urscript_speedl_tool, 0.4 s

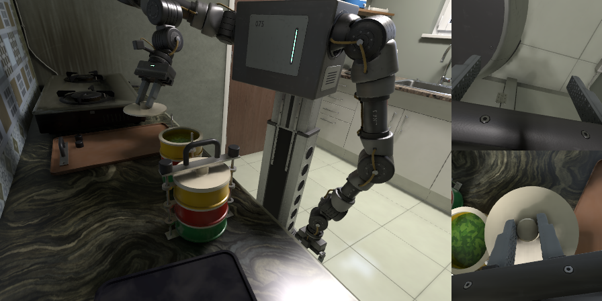R -229 214 689, -25 78 -58, -92 0 39, 26. L 396 864 694, -7 100 -7, 55 -2 -84, 110. Base. Camera 1287, 3 47 88, 100 -6 0

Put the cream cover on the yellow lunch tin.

speedl(in_tool([0.047, -0.227, -0.006, 0.16, -0.01, -0.21]), a=5) # right
rq_move(255) # right
speedl(in_tool([0.000, 0.000, 0.000, 0.00, 0.00, 0.00]), a=5) # left
rq_move(0) # left
set_base([0.000, 0.000, 0.000])
